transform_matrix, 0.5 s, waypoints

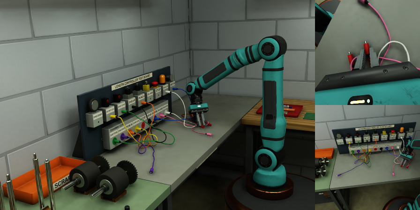R 458 79 20, -41 28 -87, 58 82 -1, 14. Camera -695 1761 668, 64 -72 -25, -75 -65 -5
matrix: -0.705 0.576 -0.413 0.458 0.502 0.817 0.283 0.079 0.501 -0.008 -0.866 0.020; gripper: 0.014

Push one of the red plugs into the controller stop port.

matrix: -0.706 0.576 -0.412 0.450 0.503 0.817 0.280 0.082 0.498 -0.009 -0.867 0.029; gripper: 0.000
